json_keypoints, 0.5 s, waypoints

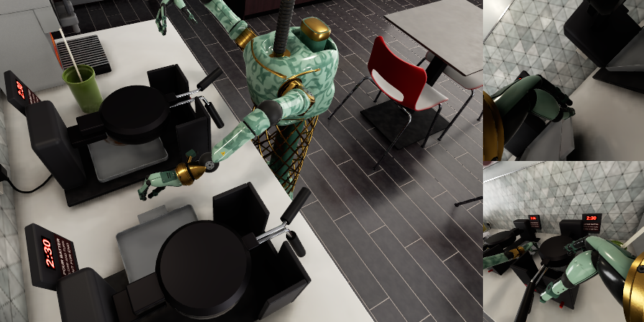R 374 -95 325, -6 79 -61, 100 5 -4, 81, tips 13 -10 103, 18 89 104, 3 90 105. L 636 274 79, 58 -5 -81, -81 7 -58, 5, tips 13 -28 105, 18 -44 106, 4 -46 106. Camera 644 763 856, -32 -50 -81, -89 46 6
{"right": {"points": [381.7, -189.6, 397.8, 324.1, -97.3, 326.4, 424.5, -92.2, 322.8], "thumb": [12.6, -10.3, 103.3], "index": [17.8, 89.0, 104.3], "middle": [3.4, 89.6, 105.3]}, "left": {"points": [566.1, 279.8, 176.3, 625.6, 275.0, 71.5, 645.9, 273.1, 86.0], "thumb": [13.0, -27.7, 104.6], "index": [17.6, -44.0, 106.0], "middle": [3.7, -46.5, 105.5]}}

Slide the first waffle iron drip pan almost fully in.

{"right": {"points": [381.7, -189.5, 397.7, 324.2, -97.2, 326.3, 424.6, -92.2, 322.8]}, "left": {"points": [567.0, 280.1, 144.4, 628.5, 275.1, 41.0, 644.7, 273.7, 52.6], "thumb": [12.7, -33.7, 103.8], "index": [17.6, -41.6, 105.1], "middle": [3.7, -41.5, 105.5]}}
